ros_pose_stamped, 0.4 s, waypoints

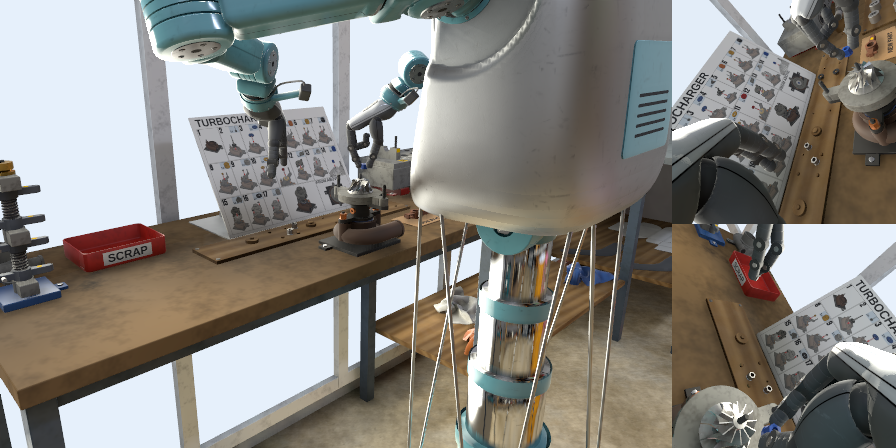R 397 -27 181, 0 0 -100, 84 54 0, 1, tips 15 35 125, 16 57 126, 7 44 64. L 410 205 202, -1 0 -100, -70 71 0, 96, tips 16 12 123, 24 -106 124, 7 -106 126. Base. Camera -413 838 406, 69 -66 -30, -69 -72 0
right_pose: {position: {x: 0.3967, y: -0.0271, z: 0.1810}, orientation: {x: 0.479, y: 0.878, z: 0.000, w: 0.002}}
right_gripper: {position: 0.0008}
right_thumb: {thumb_x: 0.0151, thumb_y: 0.0349, thumb_z: 0.1246}
right_index: {index_x: 0.0159, index_y: 0.0571, index_z: 0.1256}
right_middle: {middle_x: 0.0066, middle_y: 0.0442, middle_z: 0.0636}
left_pose: {position: {x: 0.4104, y: 0.2047, z: 0.2020}, orientation: {x: 0.379, y: -0.925, z: 0.000, w: 0.003}}
left_gripper: {position: 0.0960}
left_thumb: {thumb_x: 0.0155, thumb_y: 0.0123, thumb_z: 0.1229}
left_index: {index_x: 0.0241, index_y: -0.1061, index_z: 0.1241}
left_middle: {middle_x: 0.0068, middle_y: -0.1060, middle_z: 0.1256}
base: {forward: 0.0000, left: 0.0000, turn_left: 0.000}

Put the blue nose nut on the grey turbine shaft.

right_pose: {position: {x: 0.3860, y: -0.0056, z: 0.1791}, orientation: {x: 0.506, y: 0.863, z: 0.000, w: 0.002}}
right_gripper: {position: 0.0000}
right_thumb: {thumb_x: 0.0159, thumb_y: 0.0440, thumb_z: 0.1214}
right_index: {index_x: 0.0169, index_y: 0.0482, index_z: 0.1227}
right_middle: {middle_x: 0.0065, middle_y: 0.0442, middle_z: 0.0634}
left_pose: {position: {x: 0.4105, y: 0.2044, z: 0.2021}, orientation: {x: 0.377, y: -0.926, z: 0.001, w: 0.002}}
left_thumb: {thumb_x: 0.0156, thumb_y: 0.0125, thumb_z: 0.1234}
left_index: {index_x: 0.0241, index_y: -0.1069, index_z: 0.1240}
left_middle: {middle_x: 0.0068, middle_y: -0.1062, middle_z: 0.1256}
base: {forward: 0.0000, left: -0.0002, turn_left: -0.001}
